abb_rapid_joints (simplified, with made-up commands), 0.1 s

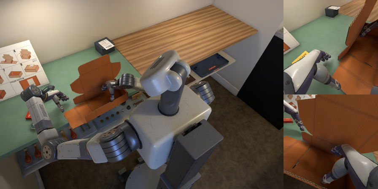R joints 38 14 -51 112 17 -86 65, 518 47 905, 3 34 -94, 100 3 4, 94, tips 15 -8 124, 21 101 125, 4 102 126, -13 102 122, -27 101 104. L joints 46 38 -21 70 76 -92 -9, 594 298 908, -40 -31 -86, -84 50 21, 94, tips 15 8 124, 21 -102 125, 4 -101 125, -12 -102 122, -28 -100 105. Torso joints 683. Base. Camera -243 343 1873, 51 -38 -77, -57 -82 3
T_ROB_R: MoveAbsJ [37.9,13.8,-51.2,112.2,16.5,-86.0,65.0], v10, fine, tool0;
T_ROB_R: g_MoveTo 94.4;
T_ROB_R: Set_thumb [14.7,-7.9,124.2];
T_ROB_R: Set_index [21.3,101.4,125.3];
T_ROB_R: Set_middle [4.2,101.5,125.6];
T_ROB_R: Set_ring [-12.8,102.4,121.7];
T_ROB_R: Set_little [-27.4,100.6,104.3];
T_ROB_L: MoveAbsJ [46.0,38.0,-21.0,70.3,76.0,-92.0,-9.4], v10, fine, tool0;
T_ROB_L: g_MoveTo 94.3;
T_ROB_L: Set_thumb [15.1,8.0,124.3];
T_ROB_L: Set_index [20.7,-101.7,125.3];
T_ROB_L: Set_middle [4.1,-101.0,125.5];
T_ROB_L: Set_ring [-12.4,-102.0,121.6];
T_ROB_L: Set_little [-27.7,-99.9,104.7];
Set_torso [683.3];
Set_base [0.0,0.0,0.0];

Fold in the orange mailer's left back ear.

T_ROB_R: MoveAbsJ [34.8,14.6,-52.4,110.2,14.1,-81.2,64.9], v300, fine, tool0;
T_ROB_R: g_MoveTo 94.8;
T_ROB_R: Set_thumb [14.5,-7.7,124.7];
T_ROB_R: Set_middle [4.3,101.4,125.8];
T_ROB_R: Set_ring [-13.0,102.3,121.6];
T_ROB_R: Set_little [-27.7,101.9,104.0];
T_ROB_L: g_MoveTo 94.0;
T_ROB_L: Set_thumb [15.1,7.9,123.9];
T_ROB_L: Set_index [20.7,-101.8,125.2];
T_ROB_L: Set_middle [4.1,-100.8,125.5];
T_ROB_L: Set_ring [-12.5,-102.3,121.6];
T_ROB_L: Set_little [-27.7,-101.5,103.7];
Set_base [-0.1,0.0,0.0];
